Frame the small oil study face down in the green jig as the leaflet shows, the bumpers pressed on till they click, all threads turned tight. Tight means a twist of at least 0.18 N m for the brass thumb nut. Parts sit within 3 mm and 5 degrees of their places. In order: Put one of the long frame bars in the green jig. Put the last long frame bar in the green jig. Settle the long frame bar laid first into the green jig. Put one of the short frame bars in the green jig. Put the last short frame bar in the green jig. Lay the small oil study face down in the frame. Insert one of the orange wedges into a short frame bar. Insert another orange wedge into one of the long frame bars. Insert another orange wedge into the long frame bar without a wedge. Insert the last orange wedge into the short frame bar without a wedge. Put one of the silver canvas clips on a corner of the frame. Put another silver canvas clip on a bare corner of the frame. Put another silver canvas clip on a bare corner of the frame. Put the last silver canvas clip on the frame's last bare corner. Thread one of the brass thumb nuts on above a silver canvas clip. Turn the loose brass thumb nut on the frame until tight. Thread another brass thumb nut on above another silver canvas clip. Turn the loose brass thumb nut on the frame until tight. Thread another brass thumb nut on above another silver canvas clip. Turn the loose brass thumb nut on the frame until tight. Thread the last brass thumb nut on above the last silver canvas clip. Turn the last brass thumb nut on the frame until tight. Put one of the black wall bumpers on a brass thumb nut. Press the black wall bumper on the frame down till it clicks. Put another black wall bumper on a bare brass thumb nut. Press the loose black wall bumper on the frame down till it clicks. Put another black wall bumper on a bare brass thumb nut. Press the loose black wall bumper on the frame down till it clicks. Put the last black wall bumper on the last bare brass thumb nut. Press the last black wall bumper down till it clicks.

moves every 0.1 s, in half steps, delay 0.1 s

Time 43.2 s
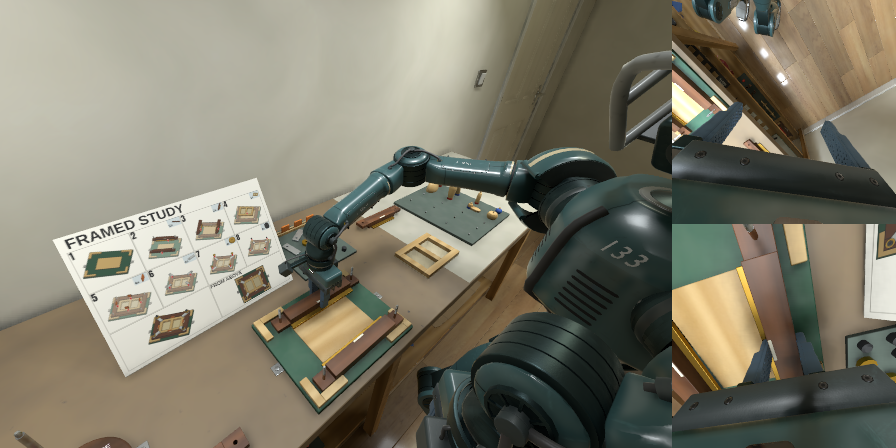C535 R499650379501600500437500577034e554576427 L533596271500600499489499401110e583528217

R500514503
R501516502
R503516503
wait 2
R498500501500500500500
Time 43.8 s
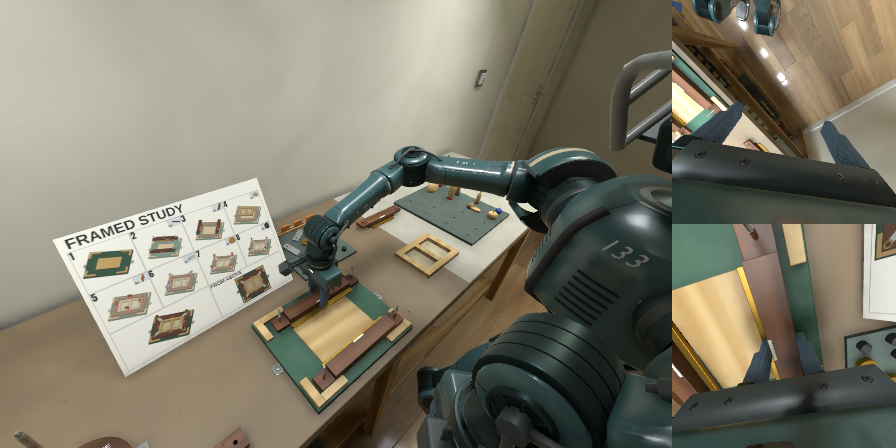C535 R499650380500600500437500577034e554576427 L533596271500600499489499401110e583528217

hold
hold
hold
hold
hold
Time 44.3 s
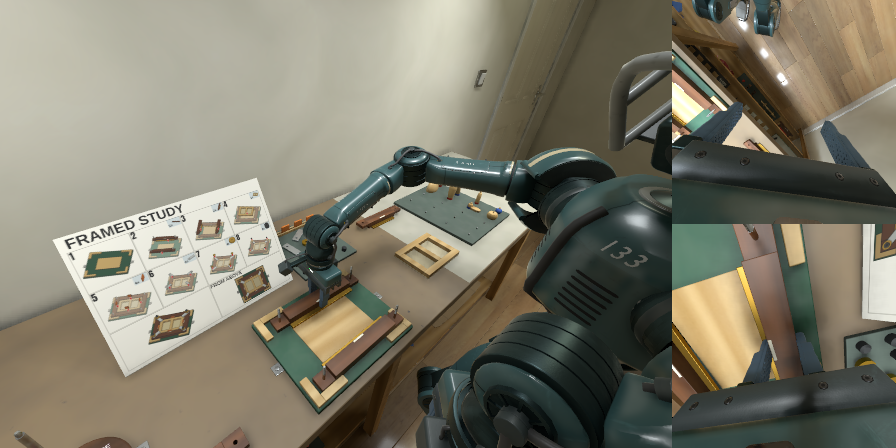C535 R499650380500600500437500577034e554576427 L533596271500600499489499401110e583528217

R500494500
R500490500
R500486500
R500486500
R500490500
